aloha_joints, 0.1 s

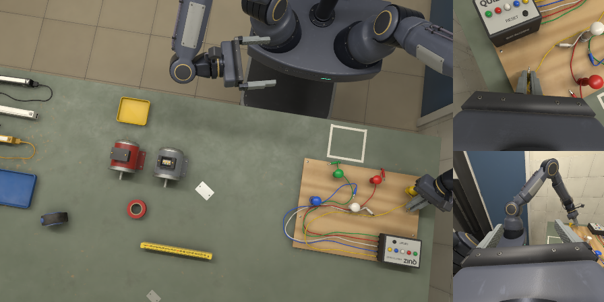R joints 26 9 5 113 47 107 47, 290 -158 1151, -30 95 -7, 95 30 5, 110. L joints 8 40 -35 90 58 41 76, 558 397 869, 49 -26 -83, -45 -89 0, 6. Torso joints 496. Base. Camera 674 -182 2056, -14 -4 -99, -21 98 -1
[0.134, 0.703, -0.616, 1.565, 1.021, 0.719, 1.324, 0.06, 0.459, 0.151, 0.089, 1.967, 0.818, 1.875, 0.822, 1.00, 0.496, 0.000, 0.000, 0.000]

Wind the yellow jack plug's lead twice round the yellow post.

[0.229, 0.682, -0.625, 1.538, 1.003, 0.791, 1.268, 0.00, 0.459, 0.151, 0.089, 1.967, 0.818, 1.875, 0.822, 1.00, 0.496, 0.000, 0.000, 0.000]
